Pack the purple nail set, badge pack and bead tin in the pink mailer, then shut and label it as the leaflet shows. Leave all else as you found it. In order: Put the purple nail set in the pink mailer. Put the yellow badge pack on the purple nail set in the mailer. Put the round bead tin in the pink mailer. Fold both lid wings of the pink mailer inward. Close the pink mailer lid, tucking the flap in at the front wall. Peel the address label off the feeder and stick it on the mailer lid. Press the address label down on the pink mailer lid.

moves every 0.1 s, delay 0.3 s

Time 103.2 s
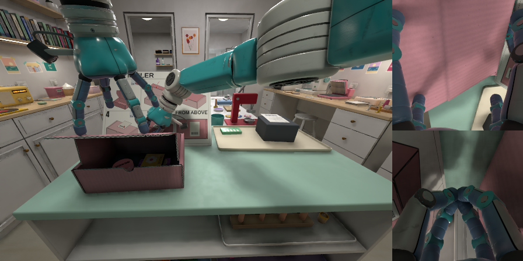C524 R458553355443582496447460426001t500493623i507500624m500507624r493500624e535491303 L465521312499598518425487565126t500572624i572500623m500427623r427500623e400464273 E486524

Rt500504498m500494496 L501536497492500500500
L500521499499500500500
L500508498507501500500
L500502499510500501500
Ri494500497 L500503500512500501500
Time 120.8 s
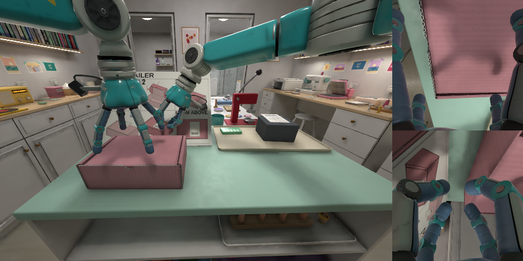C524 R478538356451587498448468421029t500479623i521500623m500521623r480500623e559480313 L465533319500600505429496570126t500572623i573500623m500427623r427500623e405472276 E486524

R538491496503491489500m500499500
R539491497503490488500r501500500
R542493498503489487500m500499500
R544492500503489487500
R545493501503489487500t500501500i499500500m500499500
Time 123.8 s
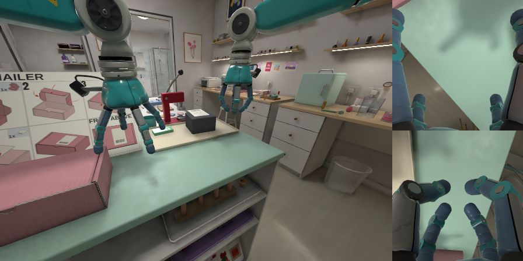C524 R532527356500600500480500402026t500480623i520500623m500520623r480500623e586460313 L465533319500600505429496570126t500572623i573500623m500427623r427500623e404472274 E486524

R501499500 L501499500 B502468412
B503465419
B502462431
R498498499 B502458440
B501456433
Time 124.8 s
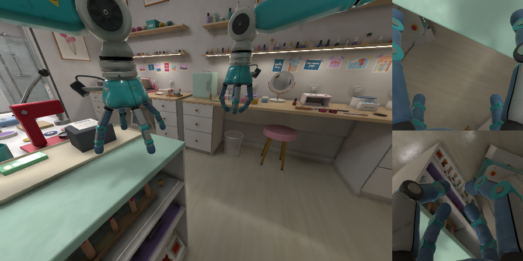C524 R532527356500600500480500402026t500480623i520500623m500520623r480500623e585460313 L465533319500600505429496570126t500572623i573500623m500427623r427500623e404472273 E486524

B500441469
B500439476
R499498499 B499437482
B499435492
R498498499 B498434490
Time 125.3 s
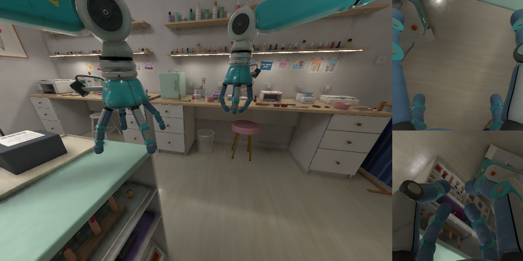C524 R532527356500600500480500402026t500480623i520500623m500520623r480500623e587460312 L465533319500600505429496570126t500572623i573500623m500427623r427500623e405472274 E486524

B498433495
L500498499 B498432504
hold
hold
hold
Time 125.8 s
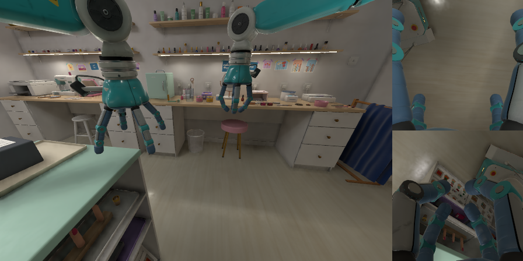C524 R532527356500600500480500402026t500480623i520500623m500520623r480500623e588460311 L465533319500600505429496570126t500572623i573500623m500427623r427500623e406472276 E486524

hold
hold
hold
hold
hold
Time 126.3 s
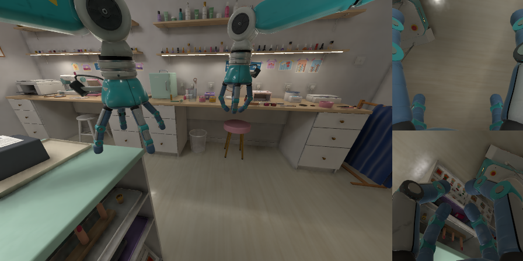C524 R532527356500600500480500402026t500480623i520500623m500520623r480500623e588460311 L465533319500600505429496570126t500572623i573500623m500427623r427500623e405472276 E486524

hold
B500500500
B502500492
B507501472
R503501502 L501500502 B509500454
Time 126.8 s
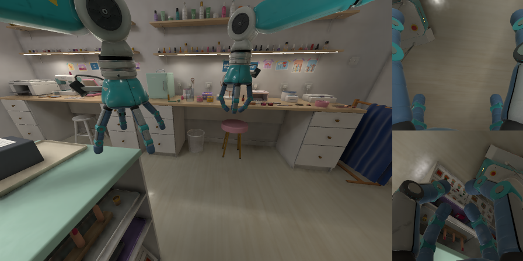C524 R532527356500600500480500402026t500480623i520500623m500520623r480500623e589460310 L465533319500600505429496570126t500572623i573500623m500427623r427500623e406472277 E486524

B515498455
R499498499 L499499500 B519496453
L500500501 B520494454
B518493459
B515490475
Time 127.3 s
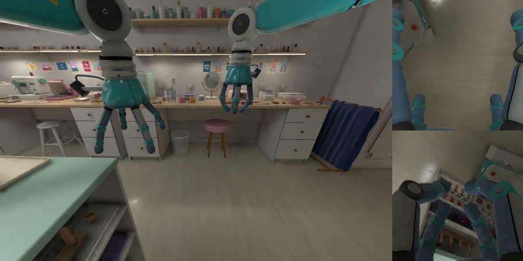C523 R532527356500600500480500402026t500480623i520500623m500520623r480500623e587460312 L465533319500600505429496570126t500572623i573500623m500427623r427500623e405472273 E486524

B510488493
R498498499 L498498498 B504487507
B506487511
R500497497 B516487504
B527487508
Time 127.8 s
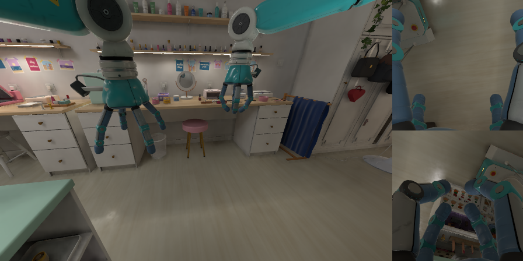C524 R532527356500600500480500402026t500480623i520500623m500520623r480500623e589460310 L465533319500600505429497570126t500572623i573500623m500427623r427500623e406472276 E486524

B538488515
B547489516
B555490517
B560491517
B563492517
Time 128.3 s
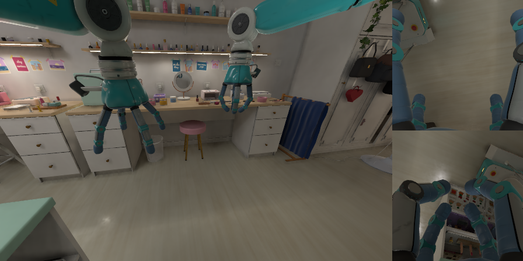C524 R532527356500600500480500402026t500480623i520500623m500520623r480500623e589460308 L465533319500600505429496570126t500572623i573500623m500427623r427500623e406472273 E486524

B564493517
B562493518
B557494518
B550495519
B541495519
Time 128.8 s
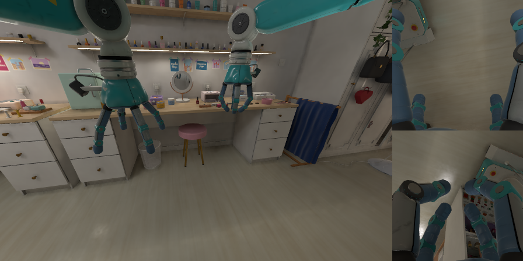C524 R532527356500600500480500402026t500480623i520500623m500520623r480500623e589460307 L465533319500600505429497570126t500572623i573500623m500427623r427500623e406472272 E486524

B531496518
L501498498 B520496519
hold
hold
hold
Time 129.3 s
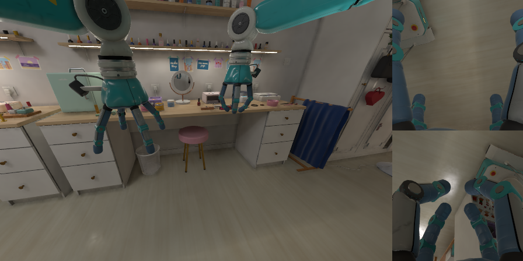C524 R532527356500600500480500402026t500480623i520500623m500520623r480500623e589460309 L465533319500600505429497570126t500572623i573500623m500427623r427500623e406472275 E486524

hold
hold
hold
hold
hold
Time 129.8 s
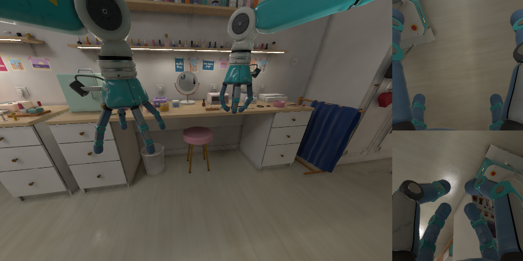C524 R532527356500600500480500402026t500480623i520500623m500520623r480500623e588460311 L465533319500600505429496570126t500572623i573500623m500427623r427500623e405472276 E486524

hold
B500500500
E508499
E529497
E560495
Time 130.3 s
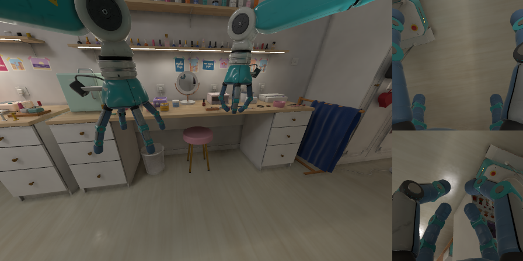C524 R532527356500600500480500402026t500480623i520500623m500520623r480500623e588460311 L465533319500600505429496570126t500572623i573500623m500427623r427500623e406472276 E486524

E593492
E621490
E640488
E649488
E646488
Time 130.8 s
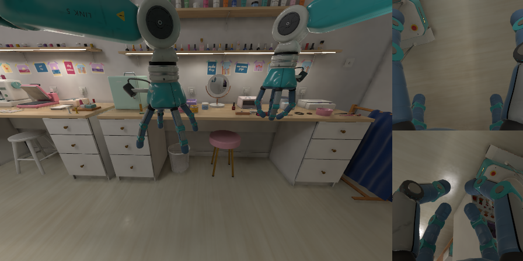C522 R566528342500600500454500411026t500480623i520500623m500520623r480500623e608461284 L491534325501600505451496587126t500572623i573500623m500427623r427500623e422473300 E502523

E632489
E608491
E576493
hold
hold
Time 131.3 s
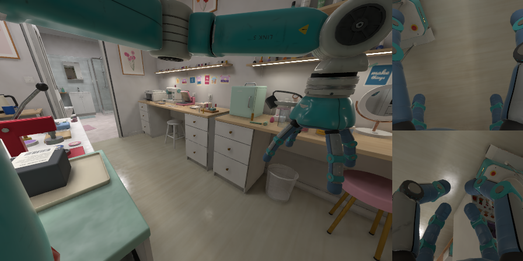C519 R627529265500600500405500468026t500480623i520500623m500520623r480500623e617462194 L561535304504600503524496597126t500572623i573500623m500427623r427500623e494474334 E546519

hold
hold
hold
hold
hold
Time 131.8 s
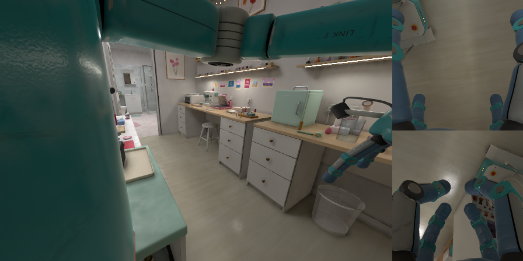C517 R632529239500600500401500487026t500480623i520500623m500520623r480500623e608463171 L575535290505600502543496590126t500572623i573500623m500427623r427500623e516475333 E557518

L497501523499505499500t500493500i493500500m500507500r507500500
L495503546497510499500t500488500i488500500m500512500r513500500
L493503556496512498500t500488500
L492503554496512498500t500491500i490500499m500510499r511500500
L489503551497512498500t500494500i490500500m500510500r511500500
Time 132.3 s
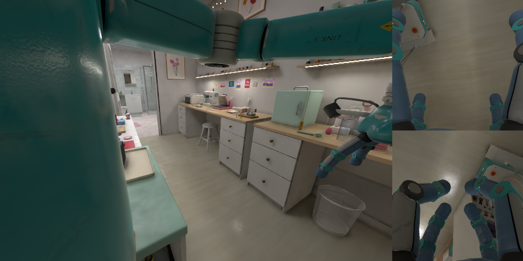C517 R632530239500600500401500487026t500480623i520500623m500520623r480500623e608463171 L575536297505600500548497588125t500569623i569500624m500431624r431500623e514475335 E557518

L486503552497512498500t500495500i489500500m500511500r512500500
L482503552497512498500t500495500i489500500m500511500r512500500
L479503550497512497500t500494500i489500500m500511500r512500500
L475502547497512497500t500493500i489500500m500511500r512500500
L472502546497511497500t500492500i488500500m500512500r512500500
